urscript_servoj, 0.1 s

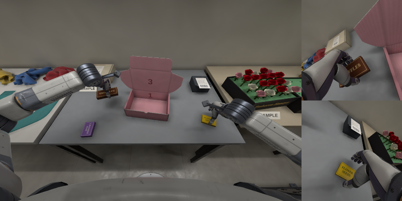R joints 7 66 -19 133 31 -85 68, 440 -343 57, 0 -1 -100, 92 -39 0, 81, tips 15 -1 124, 21 95 125, 4 95 125, -12 95 122, -28 96 107. L joints 70 55 -72 113 45 -84 72, 570 253 123, 1 0 -100, -96 -27 -1, 53, tips 15 -8 124, 21 -76 125, 4 -76 125, -13 -76 121, -27 -90 109. Torso joints 635. Base. Head 0 50. Camera 127 0 562, 65 0 -76, 0 -100 0
servoj([0.1233, 1.1507, -0.3287, 2.3173, 0.5329, -1.4814, 1.1896]) # right
rq_move(41) # right
set_thumb([0.015, -0.001, 0.124]) # right
set_index([0.021, 0.095, 0.125]) # right
set_middle([0.004, 0.095, 0.125]) # right
set_ring([-0.012, 0.095, 0.122]) # right
set_little([-0.028, 0.096, 0.107]) # right
servoj([1.2161, 0.9598, -1.2513, 1.9788, 0.7783, -1.4618, 1.2596]) # left
rq_move(115) # left
set_thumb([0.015, -0.008, 0.124]) # left
set_index([0.021, -0.076, 0.125]) # left
set_middle([0.004, -0.076, 0.125]) # left
set_ring([-0.013, -0.076, 0.121]) # left
set_little([-0.027, -0.090, 0.109]) # left
set_torso([0.635])
set_base([0.000, 0.000, 0.0000])
set_head([0.0005, 0.8688])

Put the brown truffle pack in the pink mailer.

servoj([0.1219, 1.1523, -0.3271, 2.3174, 0.5340, -1.4794, 1.1899]) # right
set_thumb([0.016, -0.001, 0.124]) # right
set_little([-0.028, 0.097, 0.107]) # right
servoj([1.2173, 0.8556, -1.2581, 2.0011, 0.7547, -1.5093, 1.2749]) # left
rq_move(155) # left
set_thumb([0.015, -0.022, 0.124]) # left
set_index([0.021, -0.068, 0.124]) # left
set_middle([0.004, -0.071, 0.124]) # left
set_ring([-0.013, -0.074, 0.121]) # left
set_base([0.000, 0.000, 0.0001])
set_head([-0.0019, 0.8690])
